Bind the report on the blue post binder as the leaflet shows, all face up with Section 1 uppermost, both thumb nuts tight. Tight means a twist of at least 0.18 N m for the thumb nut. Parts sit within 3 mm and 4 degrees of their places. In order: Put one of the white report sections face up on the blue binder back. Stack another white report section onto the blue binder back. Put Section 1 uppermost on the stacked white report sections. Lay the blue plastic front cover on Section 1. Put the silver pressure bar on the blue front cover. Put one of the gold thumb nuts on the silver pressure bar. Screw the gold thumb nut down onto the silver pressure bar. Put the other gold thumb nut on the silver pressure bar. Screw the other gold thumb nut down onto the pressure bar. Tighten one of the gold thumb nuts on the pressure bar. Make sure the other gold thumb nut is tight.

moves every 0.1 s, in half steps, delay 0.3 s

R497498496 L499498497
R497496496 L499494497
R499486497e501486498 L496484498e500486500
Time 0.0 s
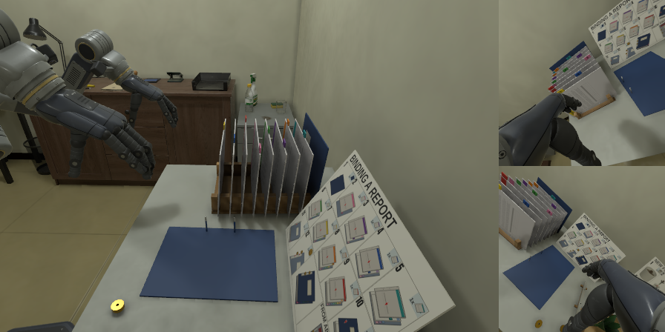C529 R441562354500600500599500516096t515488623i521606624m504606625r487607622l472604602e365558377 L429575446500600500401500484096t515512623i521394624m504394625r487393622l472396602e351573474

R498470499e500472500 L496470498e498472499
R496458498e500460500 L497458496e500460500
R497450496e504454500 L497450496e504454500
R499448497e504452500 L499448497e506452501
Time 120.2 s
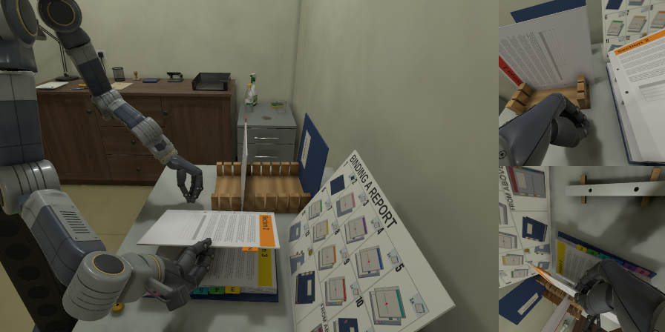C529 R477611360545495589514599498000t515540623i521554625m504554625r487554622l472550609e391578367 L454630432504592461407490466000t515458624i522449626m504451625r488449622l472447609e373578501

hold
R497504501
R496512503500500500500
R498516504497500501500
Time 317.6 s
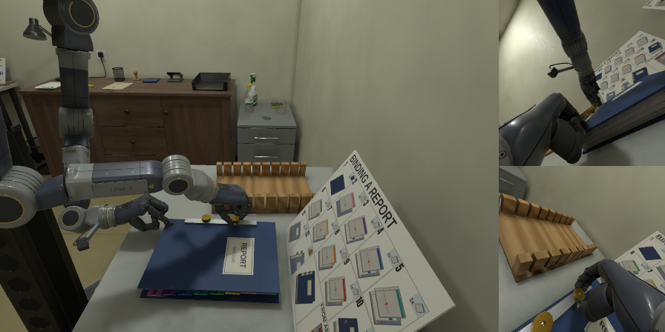C529 R489628406515598508586483548016t509530623i524560625m506563626r490542556l478542551e387580361 L443632405581557512443582490000t521456580i517452625m506457574r490460566l478461560e368579456

R496500503500538500500t514525491i497485494
R499500502500538500500
R500500500500536500500
R498500499500532500500t514526490m499484492
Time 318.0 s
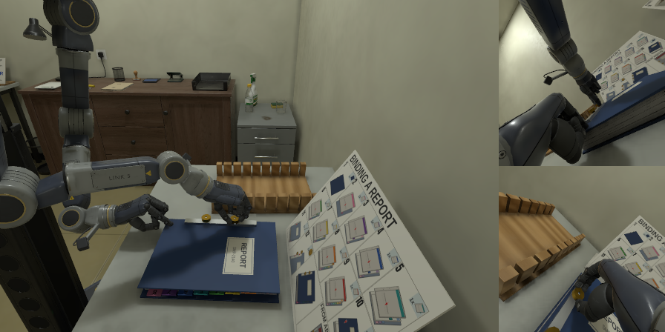C529 R489628406517598504596483521016t510530623i524561626m506562625r490543556l478542551e386580361 L443632405581557512443582490000t521456580i517452625m506457574r490460566l478461560e368579456

R498500499500520500500
R499500497500508500500
Rt515526490m498483492
hold
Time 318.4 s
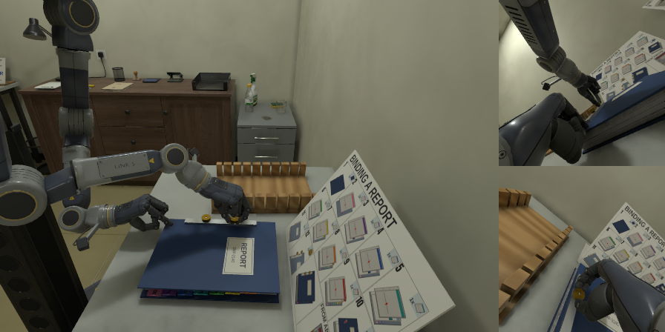C529 R489628406518598499598482496016t510530623i524561625m507563626r490543556l478542551e389580362 L443632405581557512443582490000t521456580i517452625m506457574r490460566l478461560e368579456

R498500499500504500500
R500500500500514500500
R500500500500524500500t513526490i497484494m501486493
R499500502500530500500
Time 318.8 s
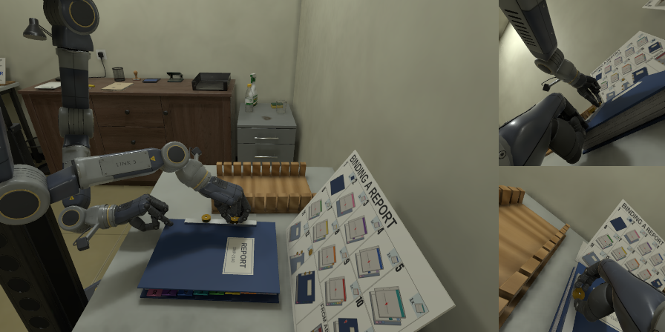C529 R489628406517598498598483493016t513530624i524561625m505562625r490543556l478542551e390580363 L443632405581557512443582490000t521456580i517452625m506457574r490460566l478461560e368579456

R499500502500532500500
R499500502501530498500
R500500500501528498500t505525491m499485493
R496500498500518500500t496519493i496485494m499483492 Li504518491
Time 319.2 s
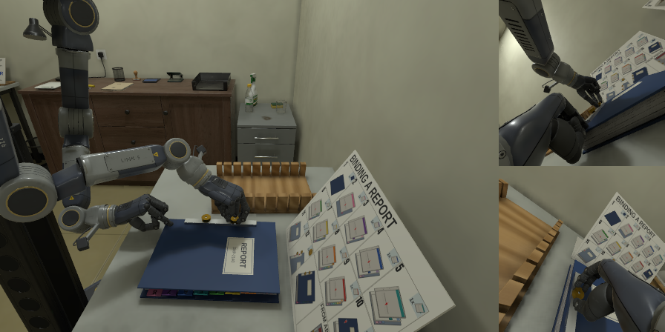C529 R489628406517599496596483479016t514530624i525562626m506562625r490543556l478542551e393580365 L443632405581557512443582490000t521456580i517452625m506457574r490460566l478461560e368579456

Rt490511495i498491496m500487494
Rt490507497
Li504518491
Li504518490
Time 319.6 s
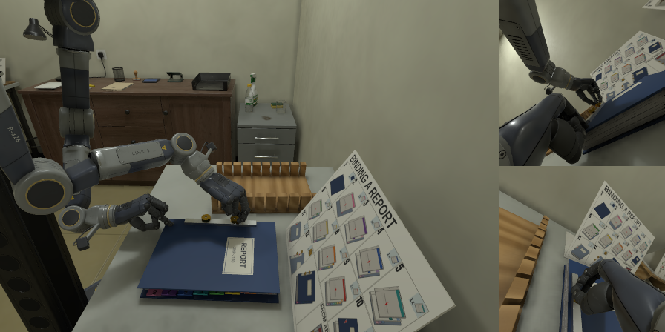C529 R490627407517598494590482461000t528547618i523556624m505560625r490543556l478542551e397579368 L443632405581558512443582490000t521456580i517453624m506457574r490460566l478461560e368579456

R493500496t493506497i498492497m500489495
R493490496t492502500i498495498m500492496r500499502l500499501 Li504519490
R492478498t492492504i499501500m501497499r500498507l501498505 Li504517492
R492474498t491486506i501505502m501503501r500498506l501497506
R497474501t491487505l501498506 Li504518491
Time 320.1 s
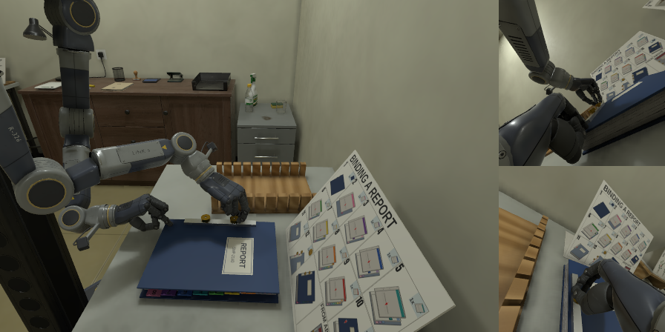C529 R490627407517598493590482460000t528547618i524556624m505560625r490543556l478542551e397579368 L443632405581557512443582490000t521456580i517453624m506457574r490460566l478461560e368579456

R500486500r500500502 Li504519491
R503494499r500500502
Rr500500502l500500502
Rr500500502 Li504518492
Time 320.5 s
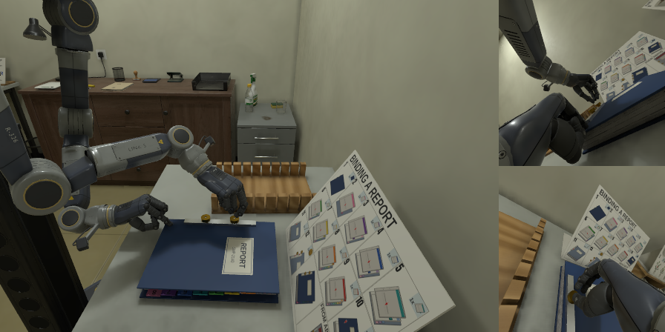C529 R488622406516598493590482461011t516534624i524560626m506561625r490540562l479539558e397579368 L443632405581557512443582490000t521456580i517452624m506457574r490460566l478461560e368579456

Rr500500502
hold
hold
R502502501
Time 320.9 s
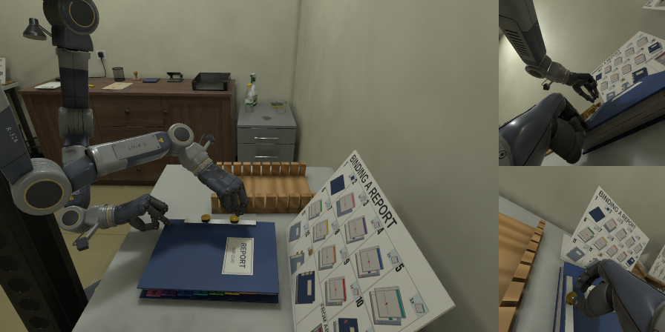C529 R489621406516598493590482461013t515532625i524561626m507561625r490540565l479539560e397579368 L443632405581557512443582490000t521456580i517453624m506457574r490460566l478461560e368579456

hold
hold
hold
Rt500493500i500508500m500508501
R500498500t500486500i500515500m500514501
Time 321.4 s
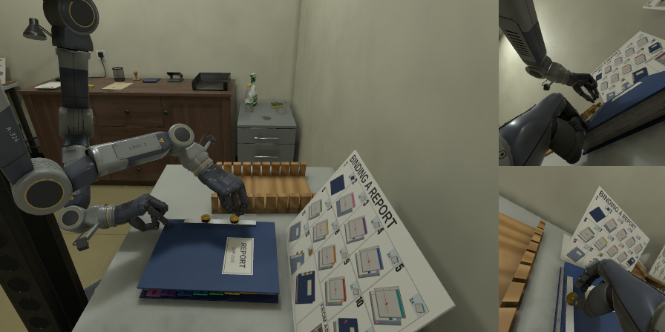C529 R489622406516598493590482461013t515532625i524561626m507561625r490540566l479539560e397579368 L443632405581557512443582490000t521456580i517454624m506457574r490460566l478461560e368579456

Rm500512500
Li503516492
hold
Li503515493
hold
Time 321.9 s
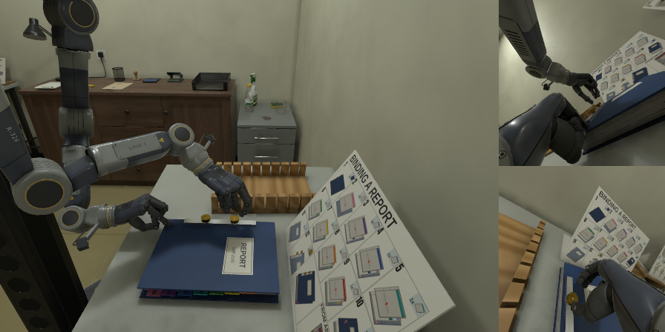C529 R489621406516598493590482461037t515521625i524573626m507573626r490540566l479539560e397579368 L443632405581557512443582490000t521456580i517454624m506457574r490460566l478461560e368579456

Li503516492
Li503516492
hold
R498500499499494502500 Li503517491
R496500500499486502500 Li503517492
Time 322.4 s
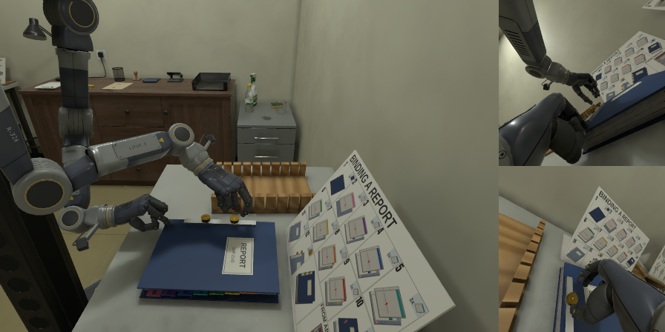C529 R489621406516598493590482461042t515518625i524576626m507575625r490540566l479539560e397579368 L443632405581557512443582490000t521456580i517452624m506457574r490460566l478461560e368579456

R491500500499474502500 Li503516492
R487500500501464503500 Li503516493
R487500500501454503500 Li503517492
R485500499500446504500
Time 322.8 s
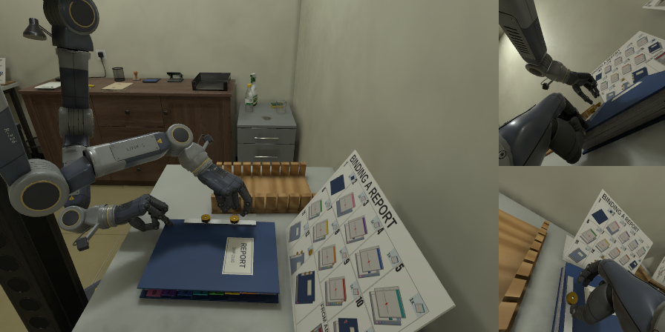C529 R488621406516599494593483468042t515518625i524576626m507575625r490540566l479539560e396579367 L443632405581558512443582490000t521456580i517452624m506457574r490460566l478461560e368579456

R483500498499444506500
R484500500500442504500 Li503517492
R484500500500442504500
R485500499498442504500
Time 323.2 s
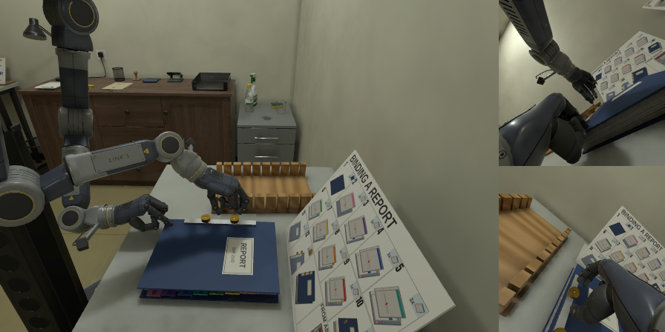C529 R485621406514599499599486504042t515518625i524576626m507575625r490540566l479539560e388580362 L443632405581558512443582490000t521456580i518452625m506457574r490460566l478461560e368579456

R484500500498440504500 Li504518492
R484500500500440504500
R483500502498442504500 Li504517492
R483500502496442503500 Li503516493
